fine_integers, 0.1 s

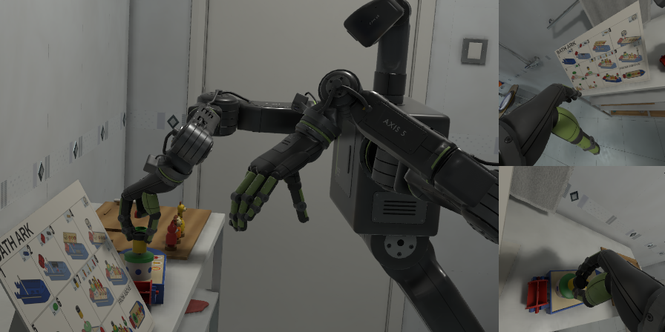R 510 62 129, 0 0 -100, 82 -57 0, 21, tips 15 26 124, 24 63 125, 6 63 125, -10 43 56, -22 42 51. L 296 402 268, -1 0 -100, -94 -35 0, 96, tips 15 12 123, 21 -106 124, 4 -106 125, -13 -107 122, -28 -104 102. Base. Camera 456 1646 613, -10 -97 -21, -99 8 6
50981,6193,12884,-27820,-14540,8,2121,1489,2642,12427,2353,6276,12511,568,6250,12511,-1003,4264,5605,-2181,4160,5126,29639,40158,26752,25762,-17977,-104,9600,1504,1197,12309,2111,-10564,12424,398,-10618,12530,-1255,-10691,12154,-2814,-10436,10223,0,0,0

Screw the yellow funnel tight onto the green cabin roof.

50951,6216,12877,-26742,-16447,31,2202,1489,2442,12427,2353,6476,12511,568,6450,12511,-1015,4292,5593,-2144,4159,5120,29636,40168,26745,25763,-17968,-108,9600,1500,1195,12309,2112,-10563,12425,398,-10616,12531,-1257,-10692,12153,-2817,-10435,10224,-5,-2,0
